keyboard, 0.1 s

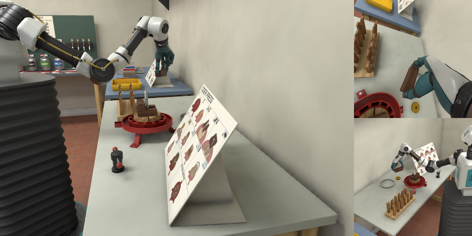R -79 190 1247, -9 99 -7, 30 10 95, 79, tips 15 0 125, 24 94 126, 7 94 125, -10 43 56, -22 42 51. Base. Camera 454, 0 33 94, 100 0 0

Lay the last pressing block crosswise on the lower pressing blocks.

> x15 B -14 -17 1.4
